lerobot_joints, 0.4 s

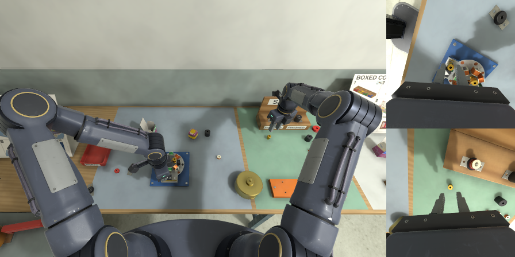R joints 19 57 -1 59 -21 59 -29, 596 -389 891, 0 0 -100, 34 -94 -1, 29. L joints 20 54 36 122 -79 50 -169, 368 127 865, 0 0 -100, 92 39 0, 24. Torso joints 584. Base. Head 0 52. Camera 49 -1 1591, 61 0 -79, 0 -100 0
{"right_j1.pos": 18.5, "right_j2.pos": 57.2, "right_j3.pos": -1.0, "right_j4.pos": 58.7, "right_j5.pos": -20.9, "right_j6.pos": 59.2, "right_j7.pos": -28.9, "right_grip.pos": 26, "left_j1.pos": 20.1, "left_j2.pos": 53.5, "left_j3.pos": 36.0, "left_j4.pos": 121.6, "left_j5.pos": -79.1, "left_j6.pos": 49.6, "left_j7.pos": -169.5, "left_grip.pos": 22, "t1.pos": 584.4, "forward.pos": 0.0, "left.pos": 0.0, "turn_left.pos": 0.0, "pan.pos": 0.1, "tilt.pos": 52.0}

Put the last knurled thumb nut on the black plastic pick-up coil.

{"right_j1.pos": 18.5, "right_j2.pos": 57.1, "right_j3.pos": -1.0, "right_j4.pos": 58.8, "right_j5.pos": -20.9, "right_j6.pos": 59.2, "right_j7.pos": -28.7, "right_grip.pos": 26, "left_j1.pos": 22.1, "left_j2.pos": 50.3, "left_j3.pos": 41.0, "left_j4.pos": 122.2, "left_j5.pos": -74.6, "left_j6.pos": 53.0, "left_j7.pos": -170.9, "left_grip.pos": 22, "t1.pos": 583.9, "forward.pos": -0.1, "left.pos": -0.1, "turn_left.pos": 0.0, "pan.pos": 0.0, "tilt.pos": 52.0}
